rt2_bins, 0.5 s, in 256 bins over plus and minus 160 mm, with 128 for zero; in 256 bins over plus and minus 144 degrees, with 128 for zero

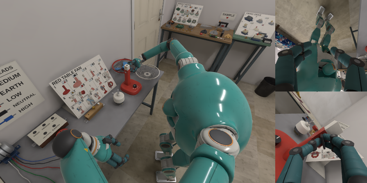R 413 -459 168, 48 88 1, 46 -26 85, 3, tips 0 -7 144, 12 10 146, -12 15 146. L 383 220 258, -50 -24 -83, 51 -86 -6, 46, tips 0 32 145, 12 -31 147, -12 -31 147. Base. Camera 318 407 796, 2 -70 -71, -100 -5 2

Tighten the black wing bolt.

0 127 129 129 164 172 145 255 128 128 128 128 128 128 128 128 128 128 128 128 128 128 128 161 128 128 128 128 128 128 128 128 128 128 128 128
